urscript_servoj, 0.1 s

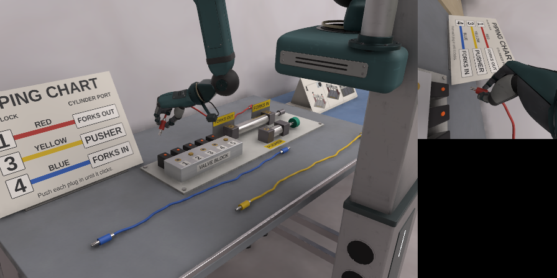R joints -23 67 125 -74 -27, 504 182 983, 53 -8 -85, 66 67 35, 3, tips 17 33 125, 16 58 126, 7 45 62. Torso joints 900. Base. Camera -290 907 1403, 59 -70 -41, -76 -65 1
servoj([-0.3928, 1.1707, 2.1796, -1.2933, -0.4756])
rq_move(247)
set_thumb([0.017, 0.033, 0.125])
set_index([0.016, 0.058, 0.126])
set_middle([0.007, 0.045, 0.062])
set_torso([0.900])
set_base([0.000, 0.000, 0.0000])

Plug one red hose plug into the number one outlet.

servoj([-0.4370, 1.1853, 2.2132, -1.3445, -0.6269])
rq_move(255)
set_thumb([0.018, 0.049, 0.120])
set_index([0.018, 0.043, 0.120])
set_middle([0.006, 0.045, 0.062])
set_base([0.000, 0.000, 0.0003])
